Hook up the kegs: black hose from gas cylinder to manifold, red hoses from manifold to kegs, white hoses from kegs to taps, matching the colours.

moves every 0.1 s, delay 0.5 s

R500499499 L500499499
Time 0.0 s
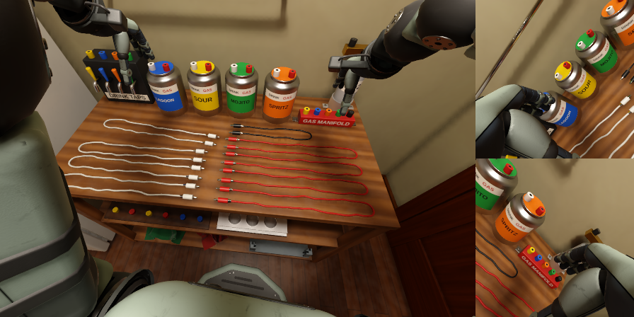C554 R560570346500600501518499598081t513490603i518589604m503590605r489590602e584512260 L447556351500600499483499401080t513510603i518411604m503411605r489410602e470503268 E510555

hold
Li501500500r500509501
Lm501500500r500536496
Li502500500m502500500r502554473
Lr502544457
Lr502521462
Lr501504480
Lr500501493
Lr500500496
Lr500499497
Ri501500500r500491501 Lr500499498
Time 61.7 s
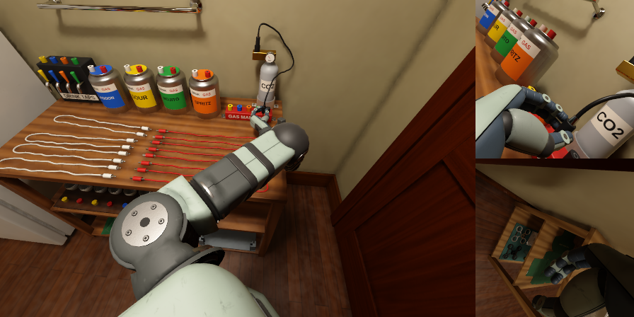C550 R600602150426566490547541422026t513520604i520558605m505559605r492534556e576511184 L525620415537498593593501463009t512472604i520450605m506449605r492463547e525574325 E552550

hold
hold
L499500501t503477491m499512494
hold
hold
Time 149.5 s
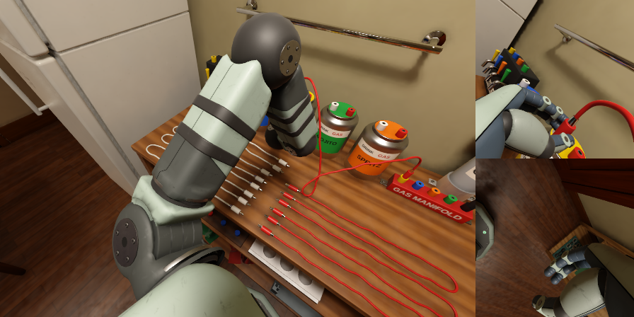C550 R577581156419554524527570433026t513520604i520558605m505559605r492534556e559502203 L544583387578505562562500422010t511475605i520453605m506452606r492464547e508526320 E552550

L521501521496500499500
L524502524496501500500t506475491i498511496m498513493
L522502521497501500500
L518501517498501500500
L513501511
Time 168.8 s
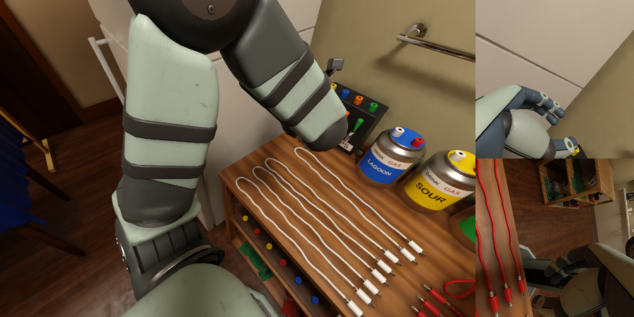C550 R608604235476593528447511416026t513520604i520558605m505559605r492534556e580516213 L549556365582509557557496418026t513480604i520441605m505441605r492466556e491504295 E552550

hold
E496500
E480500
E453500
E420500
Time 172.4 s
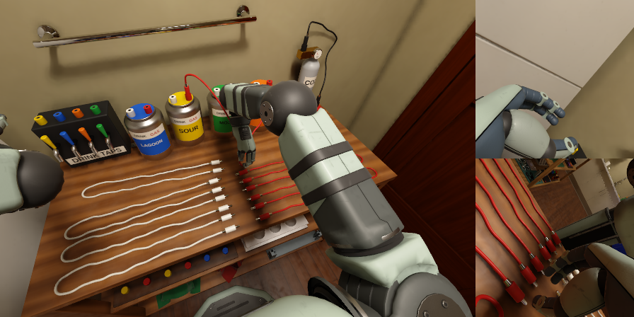C550 R506623356486599495536500407026t513520604i520558605m505559605r492534556e521548318 L388556320471509595596496529026t513480604i520441605m505441605r492466556e435504243 E480550

R500511497501500497500t500505500i500495500m500495500
R500521495502501495500t500506499i500498500m500497499r500500499
R500528495502501494500t500501500m500499500r500500499
R500529497502501495500t500499500i500499500m500499500r500500499
R500524498t500507498i499495499m500495499
R500516498t500500501i500499500m500499500r500500501
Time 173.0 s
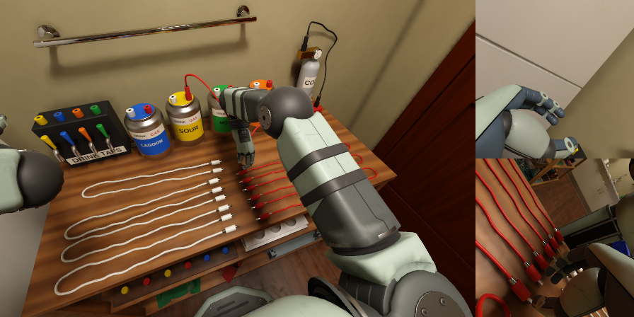C550 R505626357487599495534500406025t513520604i520558605m505558605r492534556e520550319 L388556320471509595596496529026t513480604i520441605m505441605r492466556e435504243 E480550

R501507498t500502500i500499500m500498500
Rt501509498i500496499m500495498r500500499
Rt502517494i499492498m500491496r500500497
Rt502514495i499494498m500493497
Rt501511496m500494498r500500498
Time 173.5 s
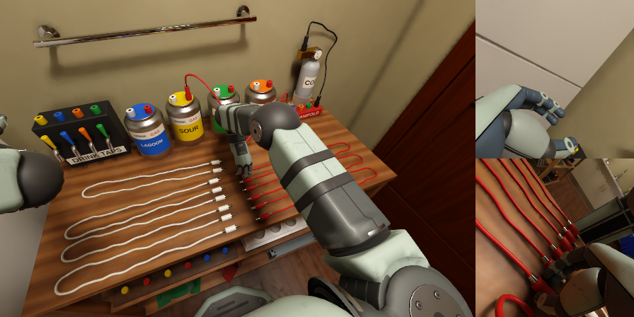C550 R505640355495600498533500406017t513525604i520554605m505554605r492534555e517559320 L388556320471509595596496529026t513480604i520441605m505441605r492466556e435504243 E480550

Rt501515495i499492498m499492497r500500498
Rt502516495r500500498
R500500499r500500498
R500496499t502517494m500492497r500500498
R501489499
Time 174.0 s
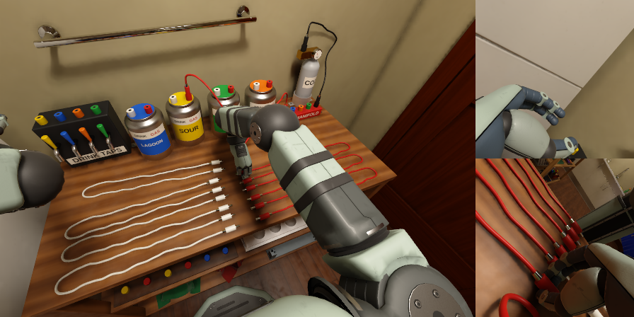C550 R505641356495600499533500405011t513528603i520552605m506552604r492534553e517560321 L387556320471509595596496529026t513480604i520441605m505441605r492466556e435504244 E480550

R501481499i499491497r500501498
R501477498
R500477498
R500483499m499491496r500501499
hold
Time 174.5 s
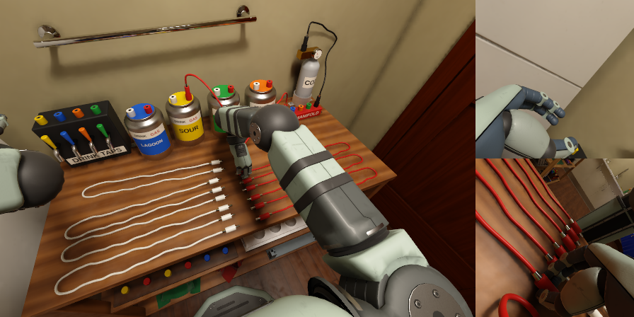C550 R505640355495600498533500406011t513528604i520552605m505552605r492534550e517559320 L387556320471509595596496529026t513480604i520441605m505441605r492466556e435504244 E480550

R501498499
hold
hold
hold
R502490500503497498500t502518493r500501499
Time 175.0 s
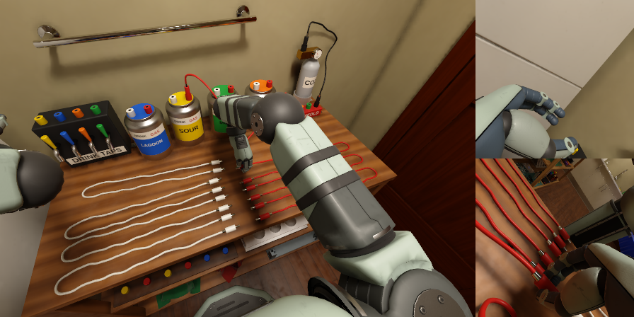C550 R505630355495600498533500406011t513528604i520551605m506552605r492535548e517553319 L388556320471509595596496529026t513480604i520441605m505441605r492466556e435504243 E480550

R503479501507495497500t502520492i498490496m499490495
R504467501510493495500
R505460501512491494500
R506455502514490493500
R507454503515489493500
R509458505515489493500
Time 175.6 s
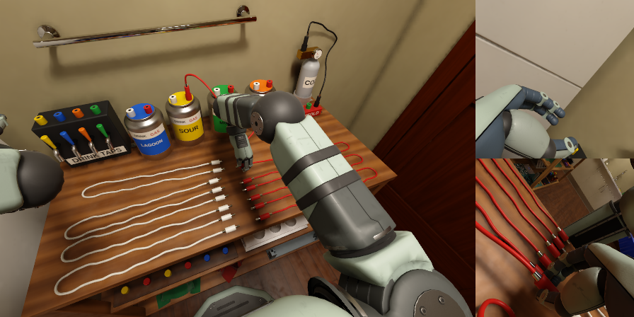C550 R505630355495600498533500406011t513528604i520551605m506552605r492536548e517551318 L388556320471509595596496529026t513480604i520441605m505441605r492466556e435504243 E480550

R512464507515489493500
R516472510515489493500
R519478513515489493500e498483480
R522485516515489493500e499487484
R523490518515489493500
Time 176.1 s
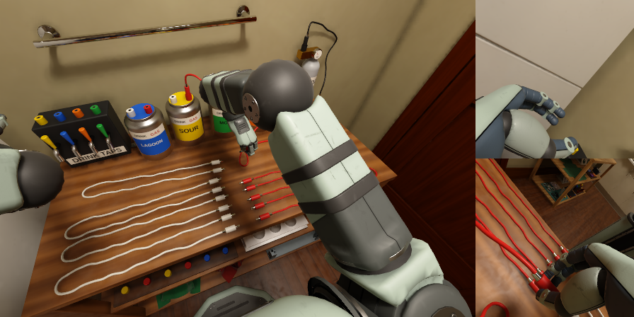C550 R508609358505597522550517415011t513528604i520551605m505551604r492537547e513533306 L388556320471509595596496529026t513480604i520441605m505441605r492466556e436504243 E480550

R526495520515489493500
R527498521515489493500e509495502
R529500522515489493500e511496506
R530501523516489493500
R529501523516489493500
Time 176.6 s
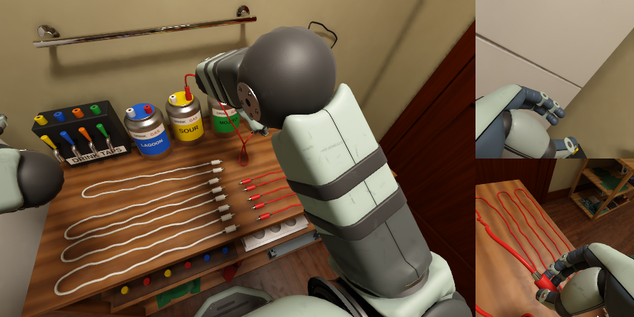C550 R517594365509587548568530433011t513528604i520551605m505551604r492537547e511522295 L388556320471509595596496529026t513480604i520441605m505441605r492466556e435504244 E480550

R529501523515489493500
R529501523515489493500
R529501523515489493500
R529501523516489493500
R529501523516489493500
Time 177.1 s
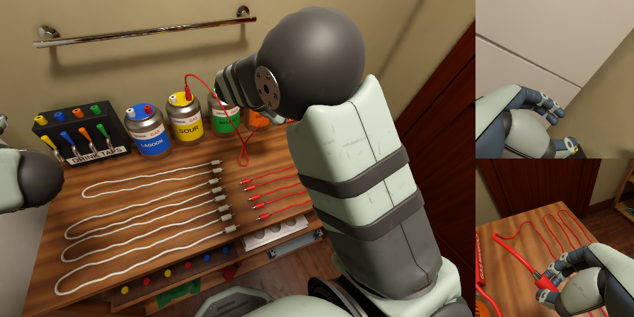C550 R530593377507569572583535457011t513528604i520551605m505551604r492537547e516519295 L387556320471509595596496529026t513480604i520441605m505441605r492466556e435504244 E480550

R528502523515489493500m500491497
R528502523515489493500
R527504522516489493500
R526507521516489493500
R524512519515488493500
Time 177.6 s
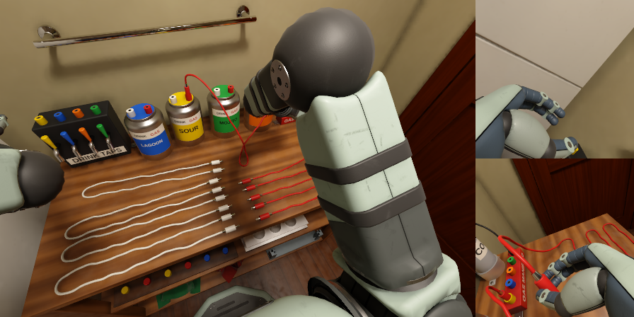C550 R545593391499547588594532484011t513528604i520551605m505551604r492537547e520521300 L387556320471509595596496529026t513480604i520441605m505441605r492466556e435504244 E480550

R522518518515488493500
R518527515516489493500e510553530
R513535512515490494500e511562528
R508540510512491495500e514562522
R504538509509494496500e514556515
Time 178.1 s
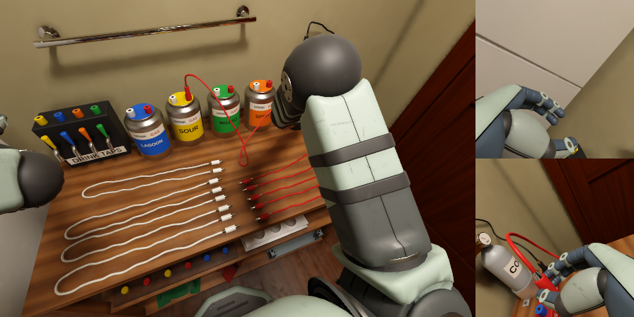C550 R559595403485522596597520510011t513528604i520551605m506551605r492537547e526530311 L387556320471509595596496529026t513480604i520441605m505441605r492466556e435504244 E480550

R501531507505497498500
R499523505
R498512502
hold
hold
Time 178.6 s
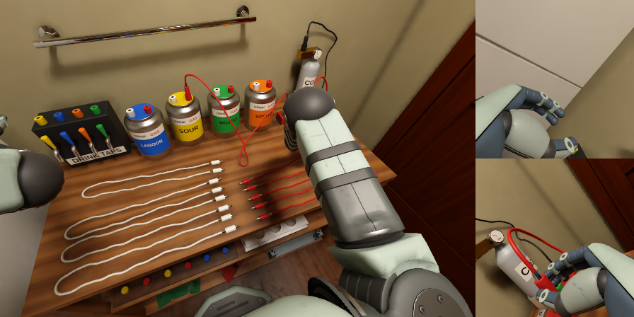C550 R567610411468501595595503532011t513528604i520551605m506551605r492537547e533556325 L387556320471509595596496529026t513480604i520441605m505441605r492466556e435504243 E480550

hold
hold
hold
R500498499
hold
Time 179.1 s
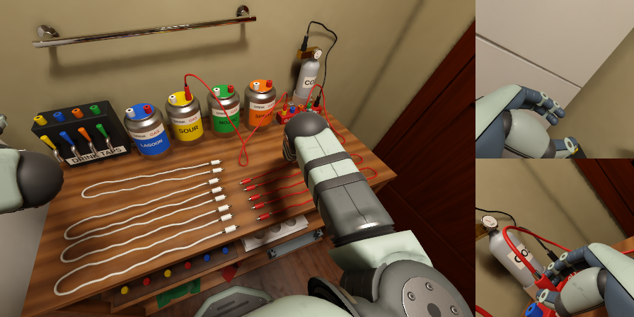C550 R567620414466497594594500534011t513528604i520551605m506551605r492537547e536569327 L387556320471509595596496529026t513480604i520441605m505441605r492466556e435504243 E480550

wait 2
R497498509499500499500
R494498520497500498500
R491498529496500498500
R490499533496500498500
R491499531497500498500
R492500525498500498500
R494500517
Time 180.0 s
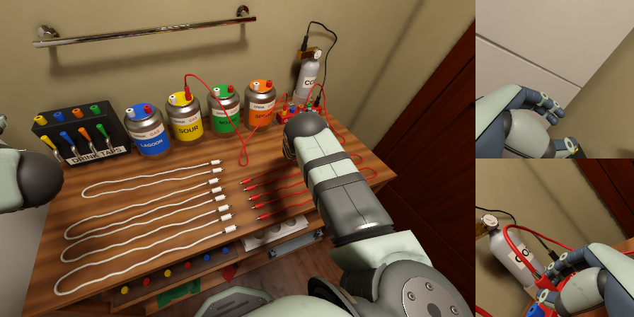C550 R567619416466499594594499534011t513528604i520551605m506551605r492537547e535569327 L387556320471509595596496529026t513480604i520441605m505441605r492466556e435504243 E480550

R496500510
R498499503
R499499500
hold
hold
